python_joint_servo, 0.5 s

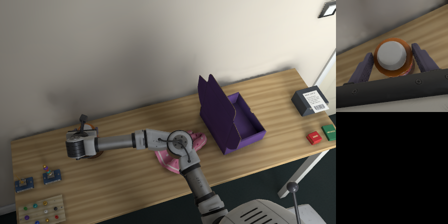R joints -3 105 -94 79 -119 91 93, 827 377 153, 70 -13 -71, -19 -98 -1, 75. Torso joints 555. Base. Camera 77 261 1359, 52 -17 -84, -28 -96 2
arm.servo_j([-0.052, 1.836, -1.640, 1.384, -2.084, 1.582, 1.621])
arm.gripper.move(0.075)
torso.move(0.555)
base.move(0.000, 0.000, 0.000)

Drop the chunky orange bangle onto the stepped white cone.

arm.gripper.move(0.093)
